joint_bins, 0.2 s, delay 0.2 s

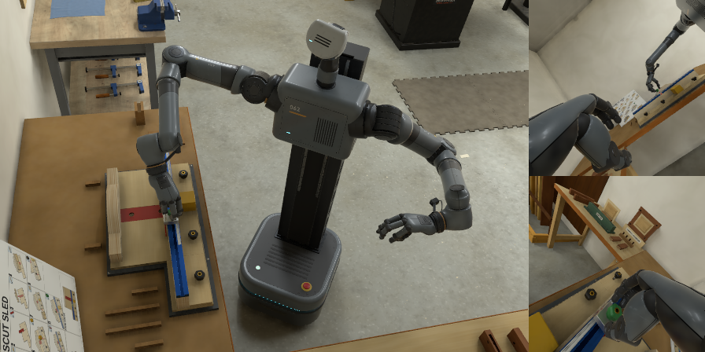R joints 25 98 -31 117 113 -45 -32, 517 -322 145, 3 1 -100, 61 79 2, 35, tips 17 21 123, 26 73 125, 6 72 124, -13 40 66. L joints -36 45 45 127 133 -69 -61, 368 343 206, 38 -55 -74, -43 61 -67, 49, tips 17 -14 123, 27 -79 124, 6 -79 124, -13 -40 67. Torso joints 650. Base. Camera 1444 260 1454, -66 -20 -72, -37 92 8

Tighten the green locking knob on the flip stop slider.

154 94 123 93 128 59 63 93 128 128 128 128 128 128 128 128 128 128 128 128 128 128 128 128 128 128 128 129 128 128 128 128 128 128 128 128 128 128 128 128 128 128 128 128
